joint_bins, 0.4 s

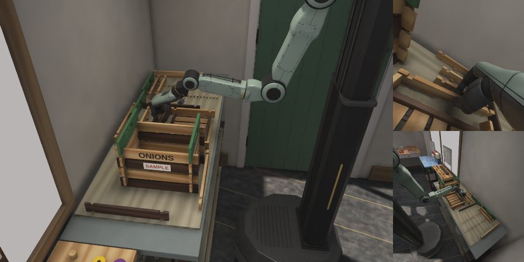R joints 1 10 89 -5 -57 8, 680 -5 71, 10 0 -99, 99 -14 10, 0, tips 19 44 148, 23 67 150, 8 52 79, -13 46 71. Torso joints 787. Base. Camera 352 1271 948, 10 -81 -58, -99 -12 -1

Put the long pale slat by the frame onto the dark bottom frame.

126 126 165 128 93 127 0 128 128 128 128 128 128 128 128 128 128 128 128 128 128 128 128
